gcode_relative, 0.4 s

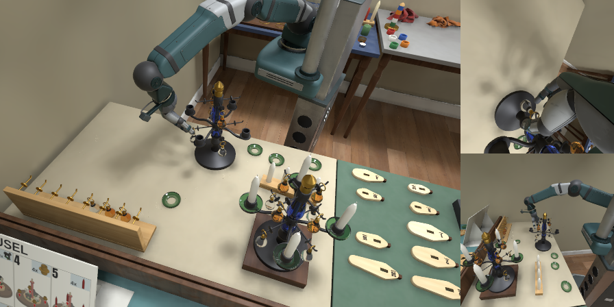R 175 558 141, -68 -23 -69, 72 -40 -57, 24, tips 15 20 124, 15 74 126, 6 43 74. Base. Camera -257 1099 785, 30 -61 -73, -85 -52 8

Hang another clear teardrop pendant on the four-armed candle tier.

G91 G1 X-5.1 Y6.9 Z19.6 A6.0 B3.2 C13.3 S23.7
